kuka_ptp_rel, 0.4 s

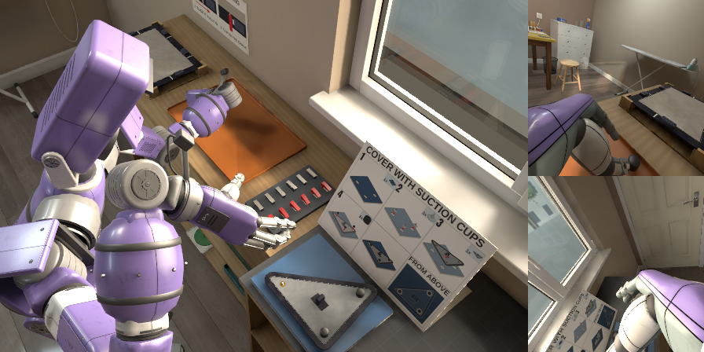R joints 126 50 -44 122 -99 108 -46, 438 -141 568, 45 67 -59, 68 -68 -25, 96, tips 15 -12 123, 21 106 124, 4 106 125, -13 107 122. L joints 34 28 44 67 -47 -98 150, 192 715 59, -11 73 -67, 99 15 0, 17, tips 15 -25 124, 15 -69 126, 6 -44 74, -10 -41 66. Torso joints 464. Base. Camera 448 -601 1195, -1 64 -77, 100 0 -1

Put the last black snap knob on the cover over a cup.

L: PTP_REL {A1 1.49, A2 1.58, A3 -0.08, A4 -5.87, A5 0.22, A6 3.11, A7 2.35}
L: GRIP(16.6)
